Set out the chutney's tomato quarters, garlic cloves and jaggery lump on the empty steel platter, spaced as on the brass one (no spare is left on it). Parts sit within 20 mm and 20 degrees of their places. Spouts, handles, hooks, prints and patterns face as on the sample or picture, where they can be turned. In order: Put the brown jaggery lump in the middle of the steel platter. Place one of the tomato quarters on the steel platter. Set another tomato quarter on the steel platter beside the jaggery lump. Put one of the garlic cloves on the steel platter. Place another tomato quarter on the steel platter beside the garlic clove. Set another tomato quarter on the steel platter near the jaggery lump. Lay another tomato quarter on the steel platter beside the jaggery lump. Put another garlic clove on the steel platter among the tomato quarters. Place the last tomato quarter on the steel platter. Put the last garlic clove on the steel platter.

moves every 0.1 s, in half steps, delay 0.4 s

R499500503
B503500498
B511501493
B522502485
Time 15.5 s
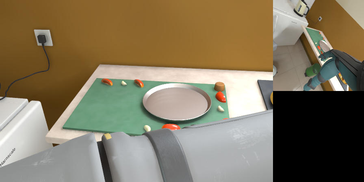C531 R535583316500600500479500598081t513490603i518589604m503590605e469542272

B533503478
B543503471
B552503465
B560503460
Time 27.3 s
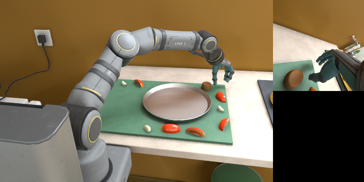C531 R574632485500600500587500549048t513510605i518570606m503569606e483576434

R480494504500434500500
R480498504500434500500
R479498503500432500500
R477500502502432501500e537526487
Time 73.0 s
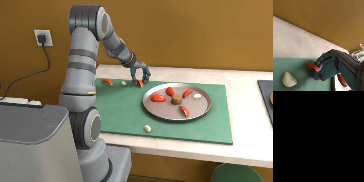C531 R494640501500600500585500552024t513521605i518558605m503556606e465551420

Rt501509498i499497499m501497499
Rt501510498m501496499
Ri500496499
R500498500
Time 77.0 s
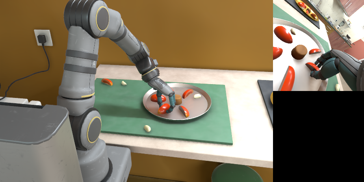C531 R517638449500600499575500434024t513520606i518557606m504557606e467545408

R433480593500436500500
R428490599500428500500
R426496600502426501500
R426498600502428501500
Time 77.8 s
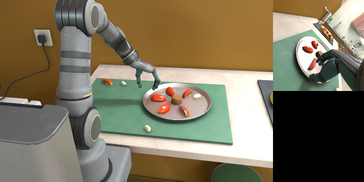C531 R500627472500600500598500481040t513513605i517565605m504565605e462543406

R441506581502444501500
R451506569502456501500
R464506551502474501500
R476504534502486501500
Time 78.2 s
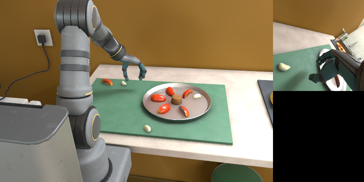C531 R487628489501600499597500524040t513513605i517565605m504565605e460545410

R487502518
hold
R500500503
hold
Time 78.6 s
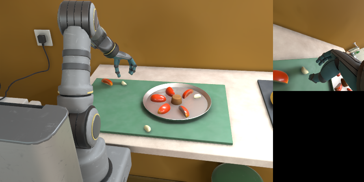C531 R478629501500600499588500547040t513513605i517565605m504565605e460547415

hold
R501518498500502500500t500504499i500498500m500497500
R503534497t500506500i500495500m500495500
R503548497m500495500
R504548498500502500500t500504500i500495500m500495500
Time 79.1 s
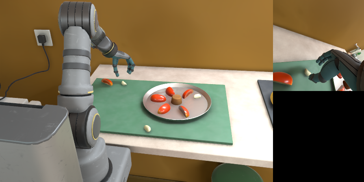C531 R477629503500600500587500549040t513513605i517565605m504565605e460548417

R503540500t500505500i500495500m500495500
R503532500t500505500m500495500
Rt500505500i500495500m500495500
R501508498t500505500i500495500m500495500
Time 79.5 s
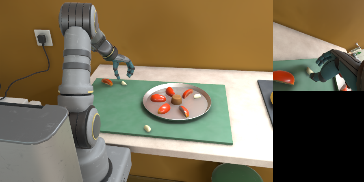C531 R477634502500600500588500548031t513518605i517561605m504561605e459549419

Rt500505500i500495500m500495500
Rt500505500i500495500m500495500
Rt500506500i500495500m500495500
Rt500501499i500495500m500499500
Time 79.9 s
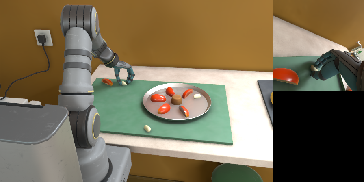C531 R477640502500600500588500547020t513523605i517556605m504556605e459551421

Rt500506498i500498499m500499499
Rt500508497i500498498
Rm500498499
Rt500508498i500497499m500497499
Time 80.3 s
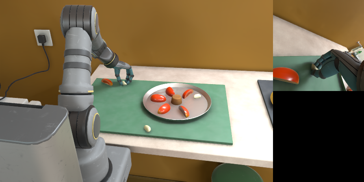C531 R477640502500600500588500547013t513526605i517551606m504551606e459551421

Ri500496499
R502498501
R502486501
R503472500
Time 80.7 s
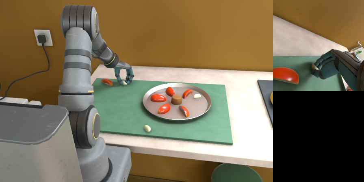C531 R477640502500600500588500547011t513527604i518551605m504551605e459551421

R511454494500498500500
R522444484500496500500
R546446465500488500500
R571456448500480500500
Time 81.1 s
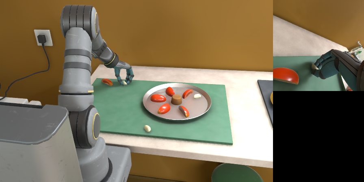C531 R477640502500600500588500547010t513528604i518550605m504551605e459551421

R590470433500472500500
R600484428500468500500
R601496426500466500500
R598508429500468500500
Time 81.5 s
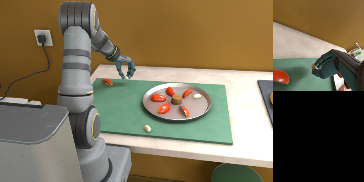C531 R480631500500600500587500549009t513528604i518550605m504550605e460547415

R587518436500474500500t501505499m500497499
R574528445500480500500
R551538462498488499500
R532546478
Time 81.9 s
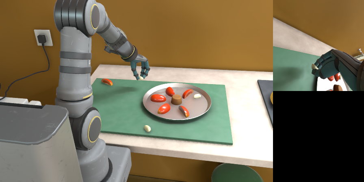C531 R497627488500600500576500565009t513528604i518550605m504550605e463542402

R513544491500496500500
R504536498
R500520500
hold
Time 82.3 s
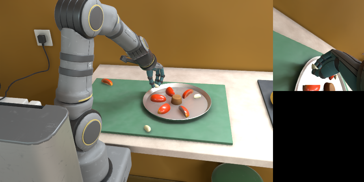C531 R510632478500600501567500574009t513528605i518550605m504550605e466541398

R500502500
hold
hold
R502502501t500505499m500498499
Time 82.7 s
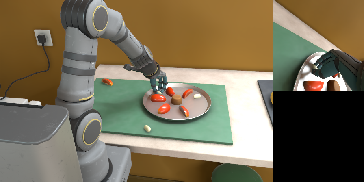C531 R512638476500600501566499576009t513528605i518550605m504550605e468542401

Rt500502500i500499500m500499500
Rt500499500i500501500m500501500
Rt500499500i500502500m500502500
Rt500498499i500503500m500503500
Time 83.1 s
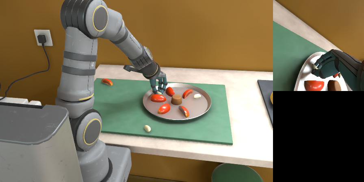C531 R512639476500600501566499575009t513528605i518550605m504550605e467542401

Ri500503500m500503500
R500486500t500495499i500506500m500506500
R499468502t500490500i500511500m500511500
R487452509t500486500i500514500m500513500
